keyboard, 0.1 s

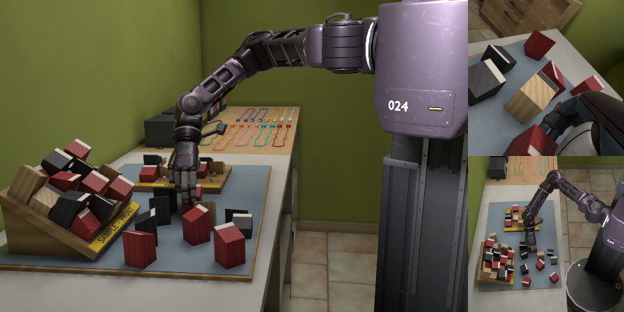R -102 331 934, 0 100 0, -5 0 -100, 36, tips 13 14 104, 20 63 105, 5 63 105, -8 34 55, -18 33 50. Base. Camera 393, -1 25 97, 100 2 0

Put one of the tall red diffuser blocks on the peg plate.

> r16 w5 e2 x16 thumb 1 4 -1 index 0 -2 0 middle 1 -2 0
